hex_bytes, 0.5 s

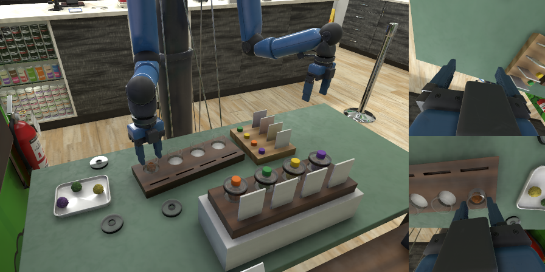R -163 528 657, 0 100 0, -81 0 -59, 46. L 430 454 954, 0 100 0, -83 0 -56, 94. Base. Camera 1466, 1 56 83, 100 -1 0

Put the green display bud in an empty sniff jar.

7F184775D800800800838800800800800800800000800800800
